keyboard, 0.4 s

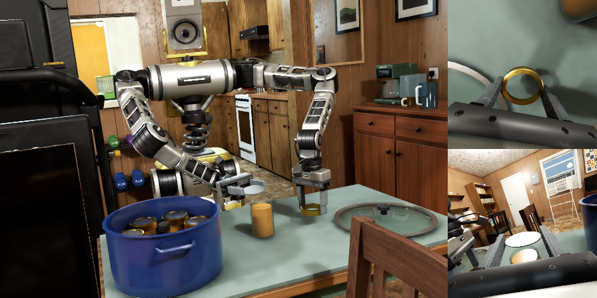R 50 338 1158, 48 -12 -87, -87 7 -49, 64. L 231 429 1200, 0 100 0, -65 0 76, 70. Base. Camera 492, -2 18 98, 100 9 0

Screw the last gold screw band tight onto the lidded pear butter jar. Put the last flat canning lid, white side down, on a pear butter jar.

R> d14 f12 s4 k5 q1 j1 x4 L> x15
